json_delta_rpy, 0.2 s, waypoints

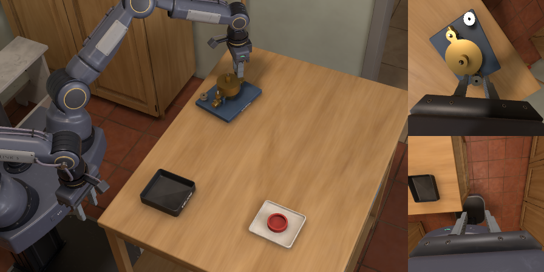R 364 -129 238, 0 0 -100, 0 -100 0, 40. L 420 632 99, -1 0 -100, -67 74 0, 34. Base. Camera 1070 -698 1408, -35 57 -74, 89 46 -6

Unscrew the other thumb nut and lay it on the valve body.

{"right": {"position": {"x": -0.4, "y": 0.5, "z": 0.1}}, "left": {"position": {"x": -0.7, "y": 1.5, "z": 0.6}, "rotation": {"roll": 0.2, "pitch": -0.4, "yaw": -4.0}, "grip": 0.00}}
